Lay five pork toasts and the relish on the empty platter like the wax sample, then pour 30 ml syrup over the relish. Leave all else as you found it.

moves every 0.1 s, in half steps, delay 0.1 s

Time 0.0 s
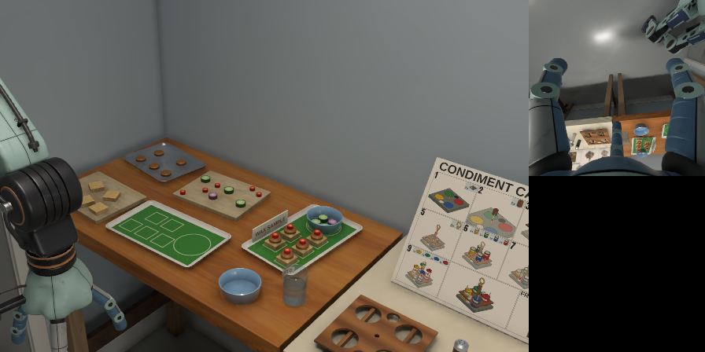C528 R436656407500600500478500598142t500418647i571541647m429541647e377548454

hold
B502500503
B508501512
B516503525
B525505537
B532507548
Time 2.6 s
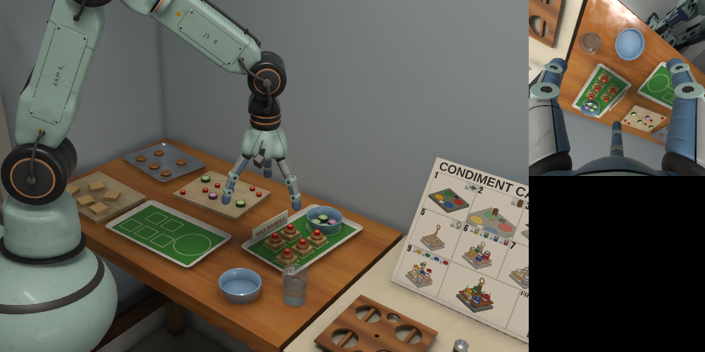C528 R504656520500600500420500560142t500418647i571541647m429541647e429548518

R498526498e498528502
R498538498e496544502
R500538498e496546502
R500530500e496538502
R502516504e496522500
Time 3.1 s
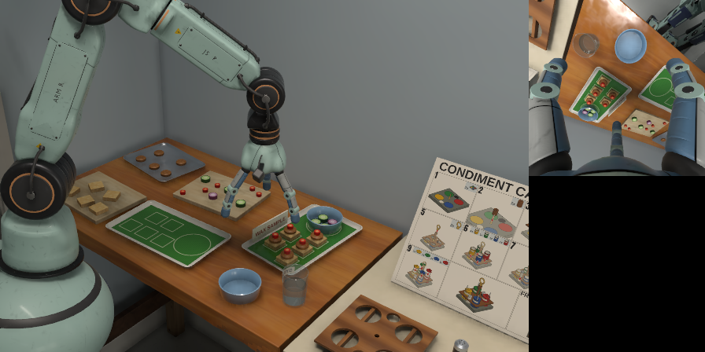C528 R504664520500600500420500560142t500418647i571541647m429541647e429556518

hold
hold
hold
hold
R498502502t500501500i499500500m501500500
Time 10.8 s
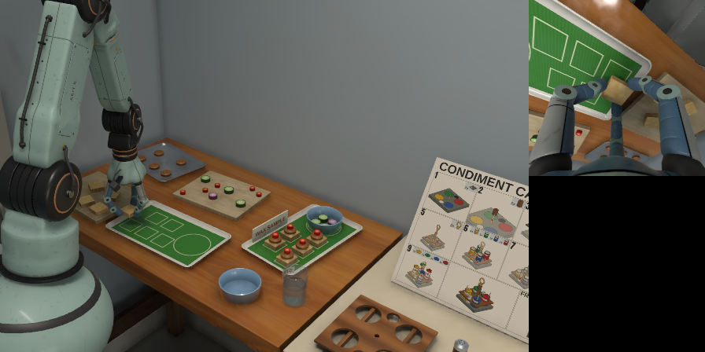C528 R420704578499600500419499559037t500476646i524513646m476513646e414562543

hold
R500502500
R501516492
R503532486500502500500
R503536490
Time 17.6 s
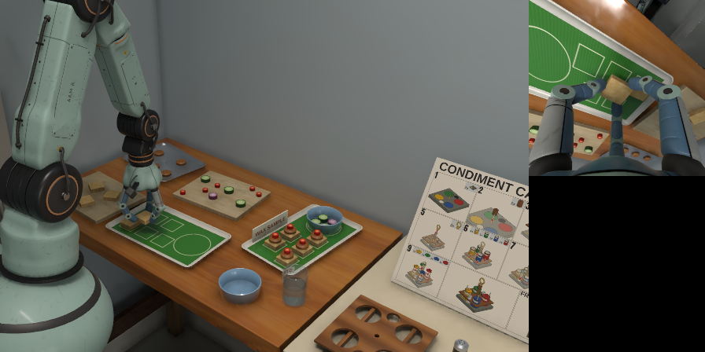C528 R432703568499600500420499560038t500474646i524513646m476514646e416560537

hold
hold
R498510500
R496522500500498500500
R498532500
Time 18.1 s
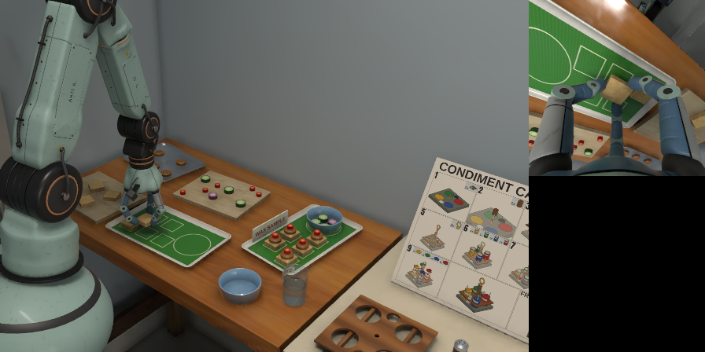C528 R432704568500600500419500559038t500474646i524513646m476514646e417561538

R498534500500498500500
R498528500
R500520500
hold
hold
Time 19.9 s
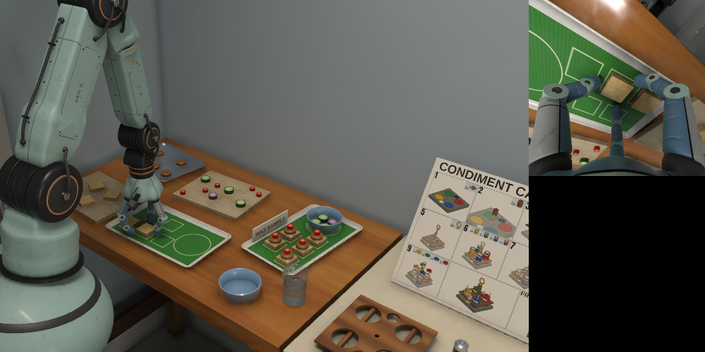C528 R431709568500600500419500558056t500466646i532518647m469518647e421564544

R468434519500510500500t500501500i497499499m502499499
R445442536500514500500t500497501i502501501m497502501
R427460548500520500500
R415478555500522500500
R412490558500522502500
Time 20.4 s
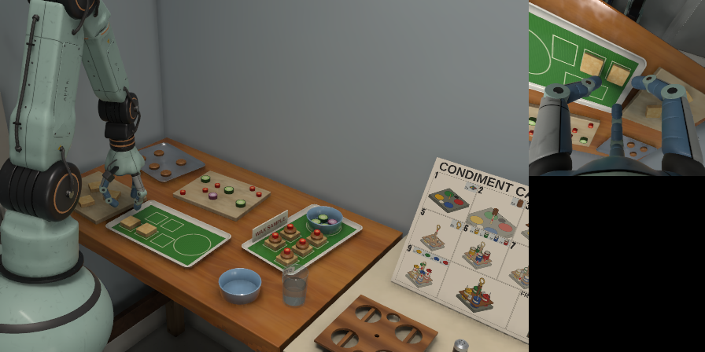C528 R418695577501600500427501568051t500466647i528516646m471517646e411558533

R410498560500524502500
R410502560500522502500
R413506555500520504500
R421510551502516504500
R440514539502512502500
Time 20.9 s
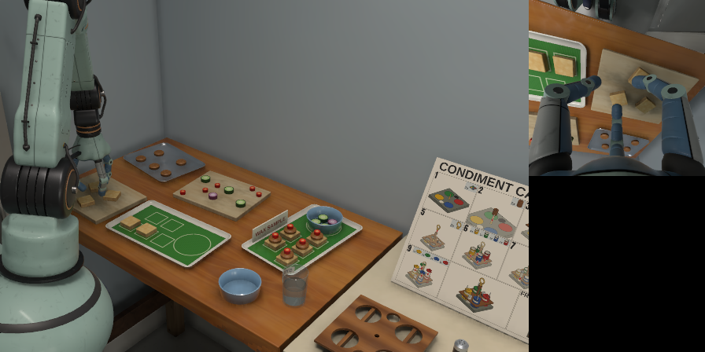C528 R394695592501600500442501582052t500466647i529517646m470517647e404560542

R461516526
R481512514500502502500
hold
hold
hold
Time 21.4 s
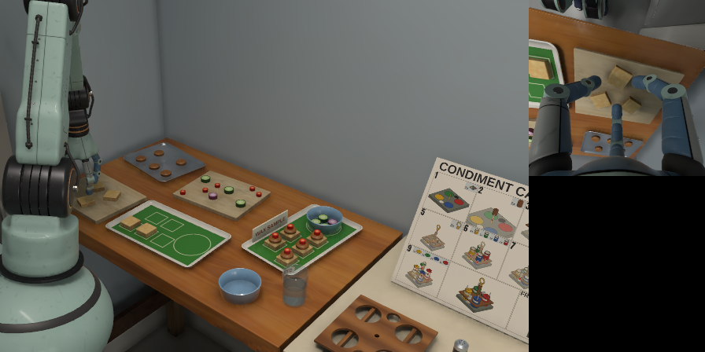C528 R387697597500600500446500584052t500466647i529517646m470517647e401563549

hold
R500514502t500498500i502501500m498501500
R498528504
R499540506i502501500
R499544506
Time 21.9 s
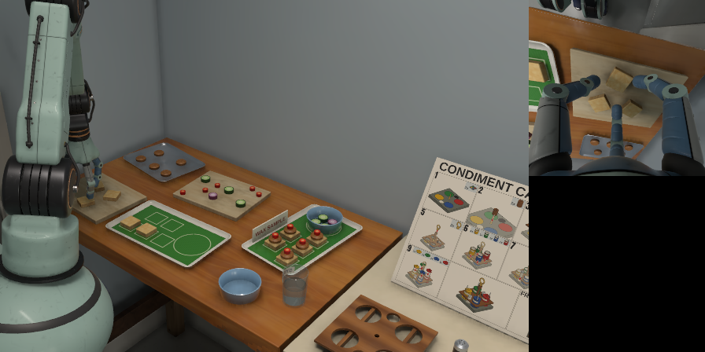C528 R387703597500600500446500584056t500464647i531517646m469518647e400566554

R498536502
R500526500
R500514500
R500504500
hold
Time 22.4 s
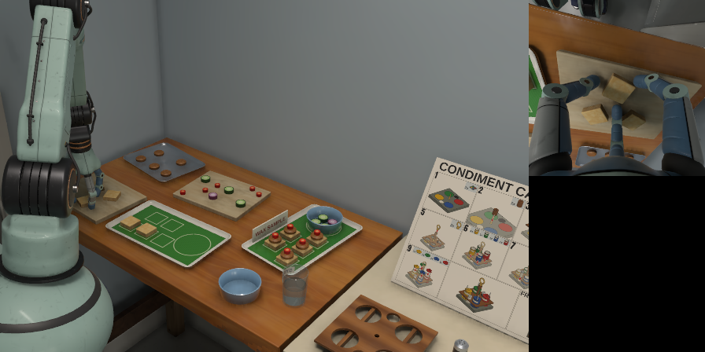C528 R387709598500600500446500584056t500464647i531518647m469518647e400569559

hold
Rt500505500i496498500m504497500
hold
Rt500505500i496498500m504498500
Rt500505500i496498500m504498500
Rt500505500i496498500m504498500
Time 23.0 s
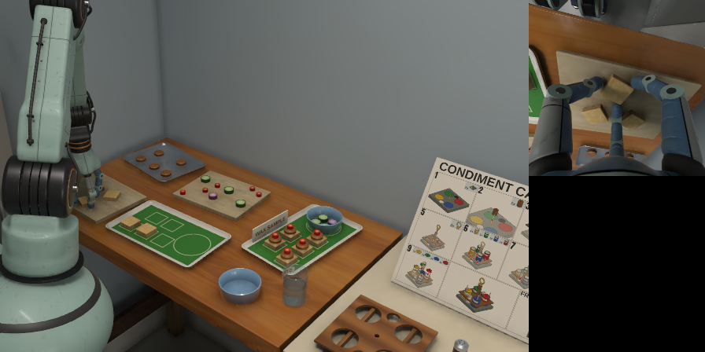C528 R387709598500600500446500584047t500470647i527516646m472516647e400569559

Rt500505500i496498500m504498500
Rt500505500i501500500m500501500
Rt500502499i497498499m503498499
Rt500505498i492495497m508495497
Rt500507497i488493496m512493496
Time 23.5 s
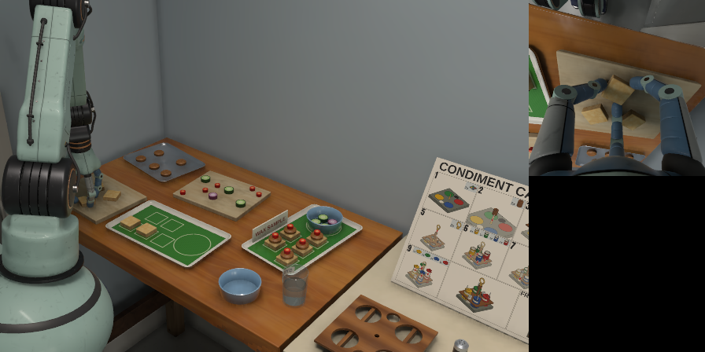C528 R387709598500600500446500584040t500475646i526514647m474515647e400569559

R500492500
R502476498t500507497
R517466488500496500500
R543466471500492500500
R566472457500490500500
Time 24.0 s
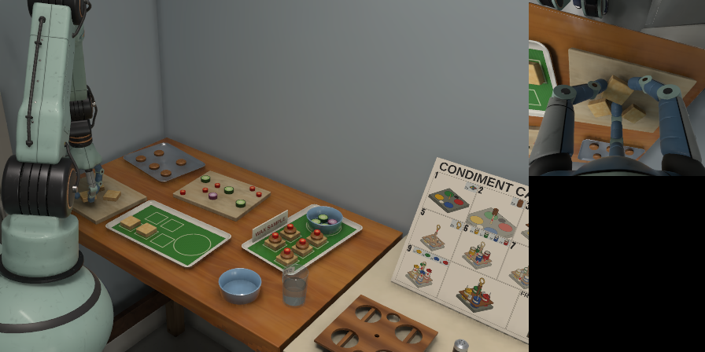C528 R389703596500600500444500583037t500476646i524513646m476513646e401566555

R579480447500488500500
R582488443498486500500
R586494441498482498500
R586500441500480498500
R586500441500482498500
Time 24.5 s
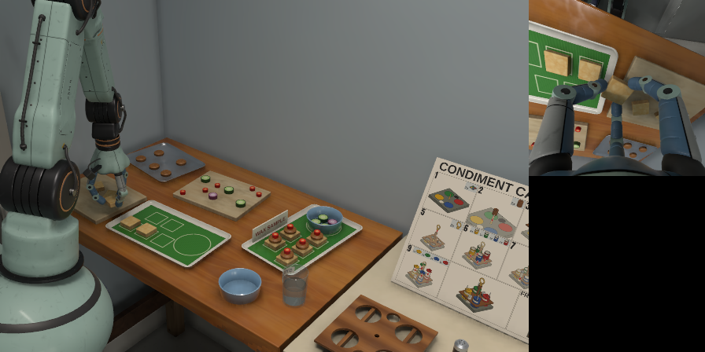C528 R411699581499600500433499574037t500476646i524513646m476513646e409560541

R588500442498482498500
R588502442498482498500
R585504445500484498500
R581508445500486498500
R567512453498490498500
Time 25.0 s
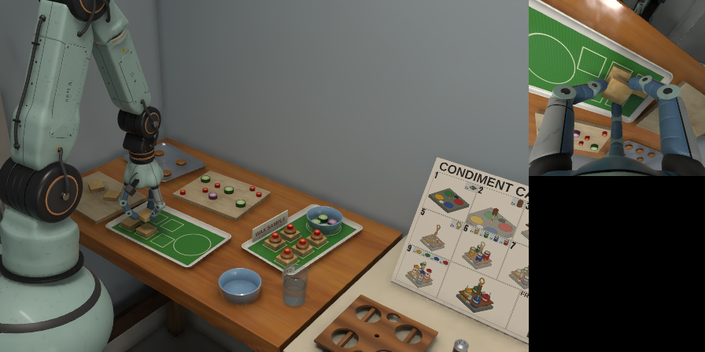C528 R434700566499600501422498563037t500476646i524513646m476513646e415559534

R549514467498494498500
R528512483
R511506493
R502502498
hold
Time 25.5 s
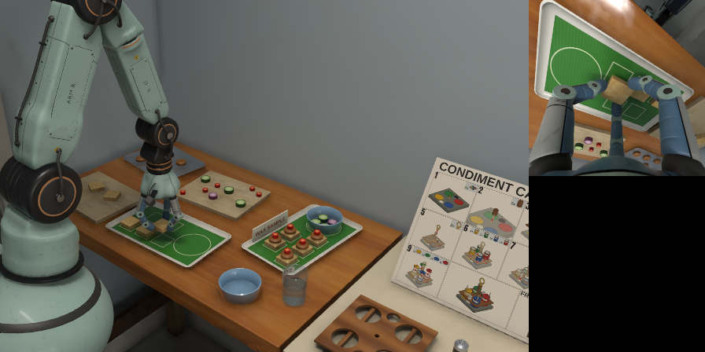C528 R443702560499600500420499559037t500476646i524513646m476513646e420560534

hold
R500512500
R498524498500498498500
R498532498
R498534498
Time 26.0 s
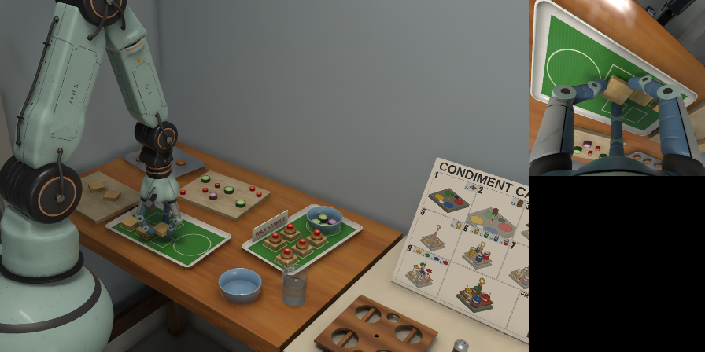C528 R443706560500600500419500559037t500476646i524513646m476513646e422561536

R500528500
R500520500
R500510500
hold
hold
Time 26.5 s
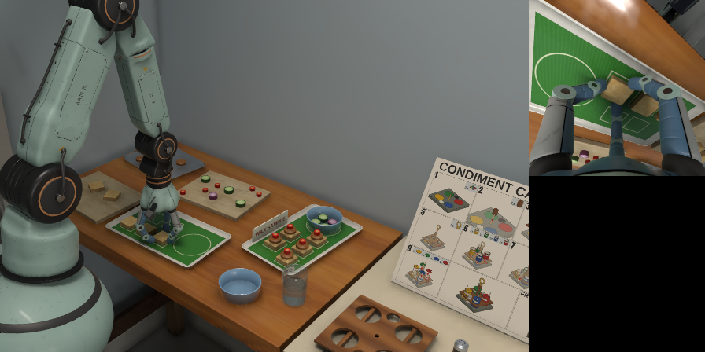C528 R443711560500600500419500559037t500476646i524513646m476513646e427565542

Rt500503499i495497498m505497498
Rt500499500i500499500m501500500
Rt500498500i502501500m498501500
Rt500496500i504502500m497502500
Rt500493500i505504500m495503500
Ri505504500m495504500
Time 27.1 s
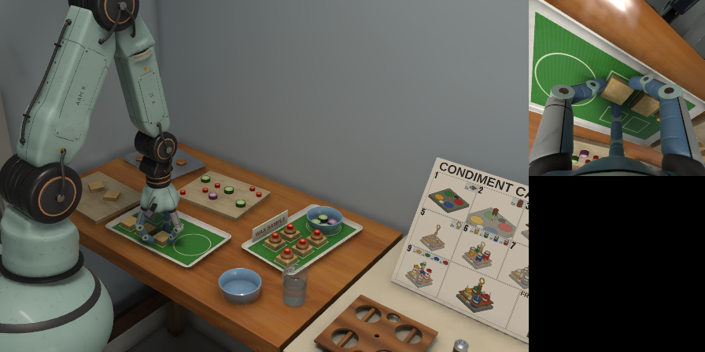C528 R443711560500600500419500559042t500473646i526514646m474514646e427565542

Ri505504500m495504500
Rt500498500i504504500
R500494500i502503501
R500478500
R495458507500496502500i498499500m501499500
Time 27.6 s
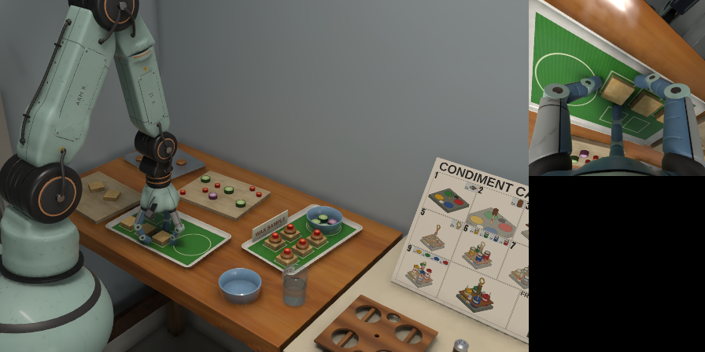C528 R443711560500600500419500559056t500467646i532519646m468518646e426565541

R484440518500492500500i497498500m502499501
R468438538500488500500
R452452555500484500500i499498500m502499500
R441468571500478502500
R436482577500476502500
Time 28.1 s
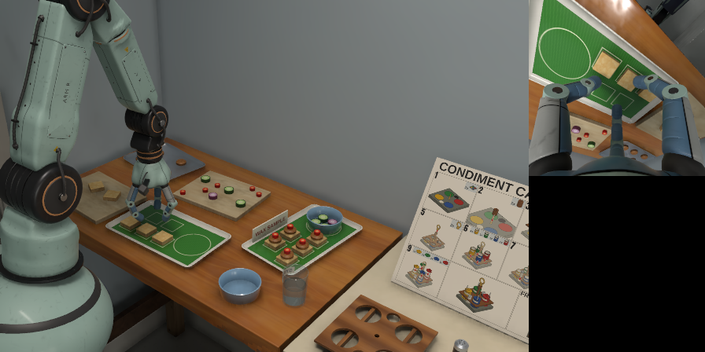C528 R436697567501600500414501551053t500466646i530518647m470518647e415558532

R434490577500476502500
R432496578500476502500
R434502577500476502500
R434504579500476502500
R434506577500478502500
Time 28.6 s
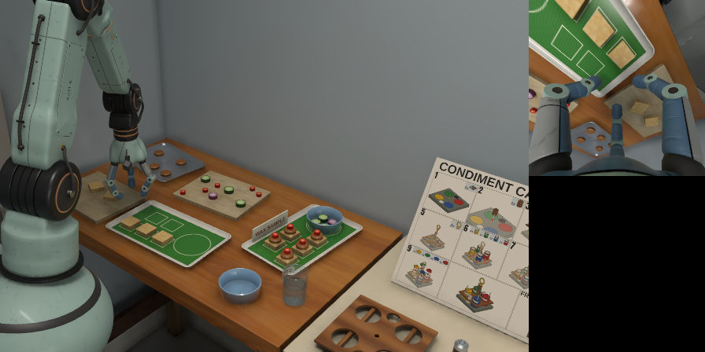C528 R419694588501600500405501531052t500466646i530517647m471517647e411560540

R437508573502482502500
R448512560502486502500
R464516542500492502500
R480512522500496502500
R493506509
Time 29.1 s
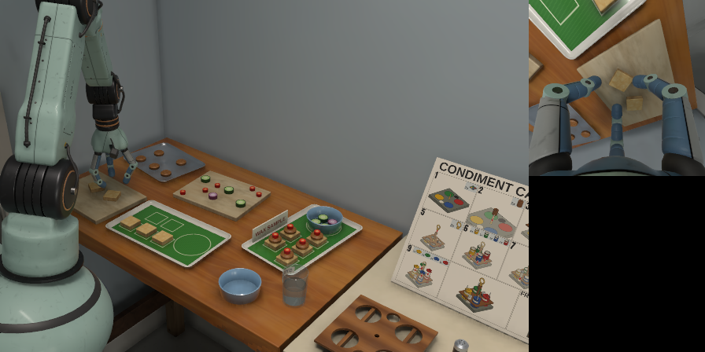C528 R404697605500600499401501516052t500466646i530517647m471517647e407565552

hold
hold
hold
R498514500t500498501i501501500m498501500
R496528500
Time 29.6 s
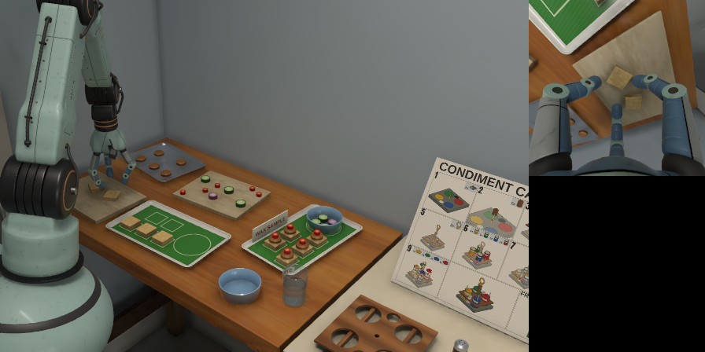C528 R403697606500600500401500515052t500466646i530517647m471517647e407566553

R496540502
R496544500502502500500t500499500
R498536500
R500524500
R500512500
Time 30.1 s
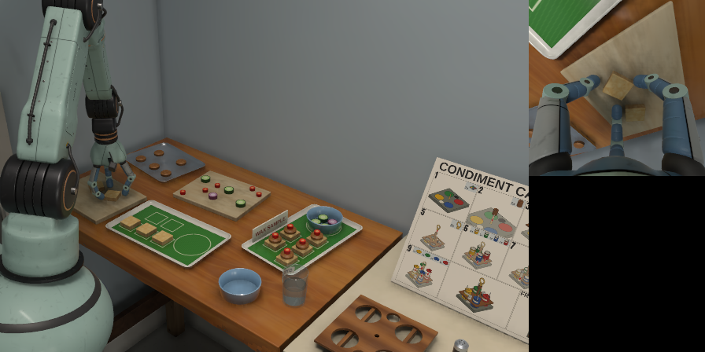C528 R402707606500600500401500516056t500464647i531518647m469518647e407571560

R500504500
hold
hold
Rt500506500i495498500m504497500
hold
Rt500506500i496497500m504498500
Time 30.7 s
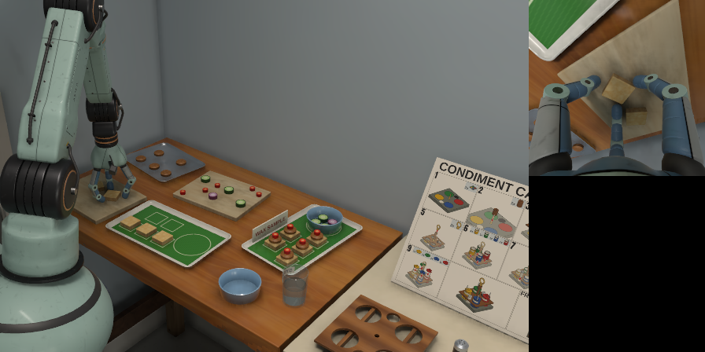C528 R402709606500600501401500516051t500467647i529517647m470517647e407571561

Rt500506500i496497500m504498500
Rt500505500i496497500m504498500
Rt500505500i495498500m504498500
Rt500501499i498499499m502499499
Rt500504498i494497498m506497498
